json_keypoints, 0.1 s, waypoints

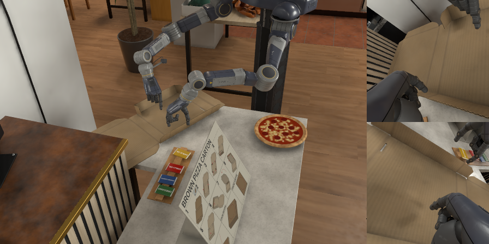R 607 -137 43, -7 -17 -98, 23 96 -18, 69, tips 15 -10 123, 15 104 124, 6 44 74, -10 40 66, -21 39 59. L 671 129 83, 3 19 -98, -72 68 11, 49, tips 15 -3 125, 15 -91 126, 6 -44 74, -10 -41 66, -21 -39 60. Base. Camera 1433 1200 1121, -47 -63 -62, -78 63 -5
{"right": {"points": [615.4, -116.7, 160.7, 596.9, -179.5, 50.7, 617.4, -94.5, 34.7], "thumb": [14.8, -10.2, 123.5], "index": [15.0, 103.6, 124.3], "middle": [5.9, 43.7, 74.2], "ring": [-10.1, 39.7, 65.9], "little": [-21.4, 38.9, 59.2]}, "left": {"points": [667.0, 106.7, 200.9, 645.8, 152.8, 86.8, 696.1, 105.5, 79.4], "thumb": [14.8, -3.0, 124.5], "index": [14.9, -91.1, 125.7], "middle": [6.1, -43.8, 74.0], "ring": [-9.6, -40.5, 66.3], "little": [-21.5, -38.8, 59.8]}, "base": [0.0, 0.0, 0.000]}

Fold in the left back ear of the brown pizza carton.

{"right": {"points": [614.7, -117.4, 136.6, 596.7, -180.3, 26.6, 617.5, -95.5, 10.5], "thumb": [14.9, -9.5, 124.2], "index": [15.0, 103.8, 125.0], "middle": [5.9, 43.7, 74.1], "ring": [-10.3, 40.0, 66.0], "little": [-21.1, 38.8, 59.0]}, "left": {"points": [702.0, 136.7, 191.7, 691.5, 191.3, 79.8, 735.8, 138.1, 71.4], "thumb": [15.4, -3.3, 124.4], "index": [14.9, -91.2, 125.7], "ring": [-9.6, -40.7, 66.3], "little": [-21.4, -38.8, 59.7]}, "base": [-0.4, 0.0, 0.000]}
